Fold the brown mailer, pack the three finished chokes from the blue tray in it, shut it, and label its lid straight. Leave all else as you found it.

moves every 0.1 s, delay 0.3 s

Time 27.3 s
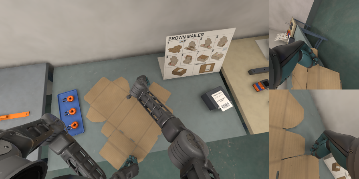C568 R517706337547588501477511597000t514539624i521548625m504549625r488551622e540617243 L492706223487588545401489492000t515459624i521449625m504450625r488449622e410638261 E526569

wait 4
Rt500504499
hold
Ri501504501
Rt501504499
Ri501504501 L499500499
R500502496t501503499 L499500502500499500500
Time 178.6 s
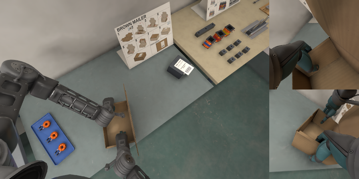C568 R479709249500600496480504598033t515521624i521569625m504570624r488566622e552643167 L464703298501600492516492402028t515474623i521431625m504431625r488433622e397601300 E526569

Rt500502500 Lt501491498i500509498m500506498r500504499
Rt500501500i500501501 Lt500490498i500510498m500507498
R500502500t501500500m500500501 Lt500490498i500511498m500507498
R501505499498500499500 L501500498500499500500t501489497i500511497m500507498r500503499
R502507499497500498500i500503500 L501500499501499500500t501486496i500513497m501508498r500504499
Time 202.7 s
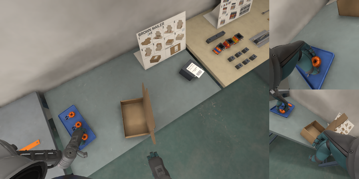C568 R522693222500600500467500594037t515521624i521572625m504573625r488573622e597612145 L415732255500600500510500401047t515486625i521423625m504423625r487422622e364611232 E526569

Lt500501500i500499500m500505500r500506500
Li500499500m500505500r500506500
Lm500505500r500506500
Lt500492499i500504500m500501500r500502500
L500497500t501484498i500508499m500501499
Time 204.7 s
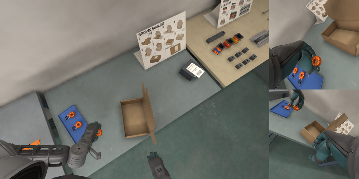C568 R522693222500600500467500594037t515521624i521572625m504573625r488573622e597612145 L452700262499600500486500401038t515481625i522427625m503430626r487435622e365613237 E526569

L554499510499510500500
L554499510500510500500
L554500510500511499500
L553501509500511499500
L548510509500510500500
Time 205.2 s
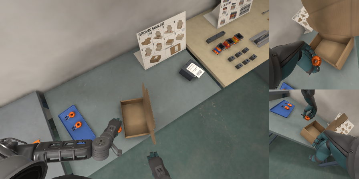C568 R522693222500600500467500594037t515521624i521572625m504573625r488573622e597612145 L480700267499600500467500406038t515481625i522427625m503430626r487435622e383630238 E526569

L541522507500508500500
L525535504500505500500
L510543502
L501548500
L499547500
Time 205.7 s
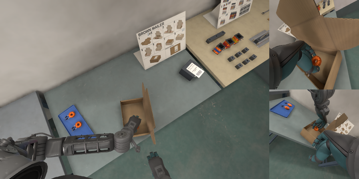C568 R522693222500600500467500594037t515521624i521572625m504573625r488573622e597612145 L503709271499600500452500412038t515481625i522427625m503430626r487435622e402640242 E526569

L499538500
L499526500
L499513500
L500504500
hold
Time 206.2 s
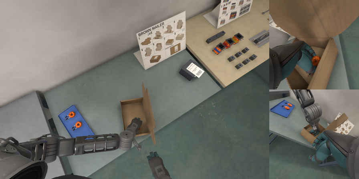C568 R522693222500600500467500594037t515521624i521572625m504573625r488573622e597612145 L503731271500600500452500412038t515481625i522427625m503430626r487435622e409642241 E526569

hold
Lt500491499i499506499m501503499
Lt500501500i500501500m500501500
Lt500502500i500498500m500498500r500498500
Lt500504500i500495500m500496500r500495500
Lt500508500i500489500m500486500r500489500
Lt500512500i500488500m500485500r500483500
Lt500507500i500492500
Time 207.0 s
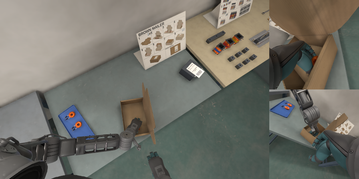C568 R522693222500600500467500594037t515521624i521572625m504573625r488573622e597612145 L503731271500600500452500412043t515485625i521425625m504428626r487433622e410642241 E526569

Lr500489500
Lt500499500
hold
L500491500
L500476500
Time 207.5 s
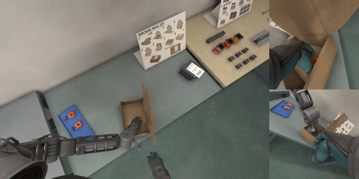C568 R522693222500600500467500594037t515521624i521572625m504573625r488573622e597612145 L503731271500600500452500412065t515494625i521414626m504413626r487415622e410642241 E526569

L500461500
L499452500
L492452500500498500500
L478458501500495500500
L463471501500492500500
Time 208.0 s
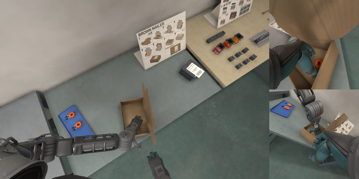C568 R522693222500600500467500594037t515521624i521572625m504573625r488573622e597612145 L503717271500600500452500412064t515493625i521414626m504413626r487413622e404641242 E526569

L452486502500490500500
L446497502500489500500
L445501503500488500500
L445501503500488500500
L446501503500488501500
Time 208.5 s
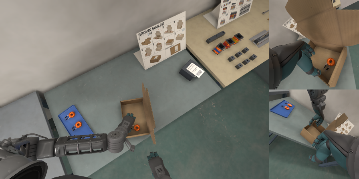C568 R522693222500600500467500594037t515521624i521572625m504573625r488573622e597612145 L487704272500600500463500407064t515493625i521414626m504413626r487413622e386632240 E526569

L445501503500488501500
L446500503500488500500
L446500503500488500500
L446500502500488500500
L446501502500488500500
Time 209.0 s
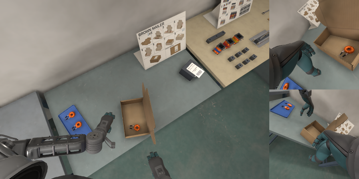C568 R522693222500600500467500594037t515521624i521572625m504573625r488573622e597612145 L455704273500600500487500401064t515493625i521414626m504413626r487413622e369617240 E526569

L446501503501489501500
L446500503501489501500
L446500503500488500500
L446503503500488500500
L448508503500489500500
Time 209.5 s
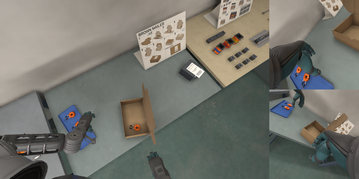C568 R522693222500600500467500594037t515521624i521572625m504573625r488573622e597612145 L426704275500600500508500400064t515493625i521414626m504413626r487413622e357598245 E526569

L458521502500491501500
L475537501500494501500
L492538499
L499521498
hold
